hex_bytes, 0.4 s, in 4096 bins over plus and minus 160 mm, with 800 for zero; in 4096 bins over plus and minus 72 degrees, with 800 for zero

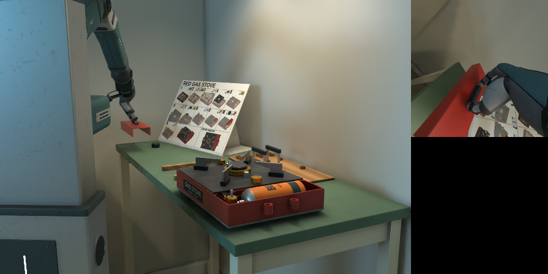R -297 265 1731, 36 92 16, -41 0 91, 29, tips 15 16 124, 15 75 125, 6 45 63. Base. Camera 383, 0 19 98, 100 1 0

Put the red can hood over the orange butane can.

59F5845D08257F9863D9D800800800800800800800800800800800800
